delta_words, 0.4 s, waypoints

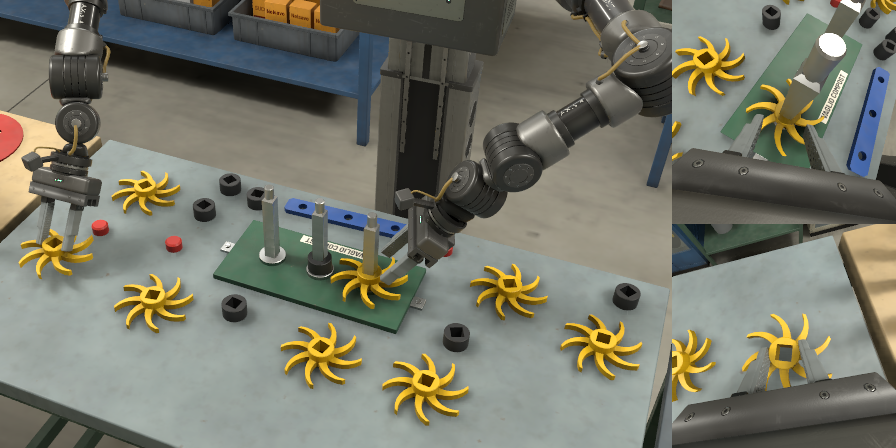R -479 1023 1144, -21 79 -58, -94 0 35, 40. L 98 1012 1080, -61 79 4, 7 0 100, 57. Base. Camera 1932, 1 65 76, 100 -1 0

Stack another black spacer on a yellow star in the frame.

R right 135 up 80 away 5 ccw 5 close 10 L right 95 up 14 near 97 ccw 6 tipright 6 B500500500
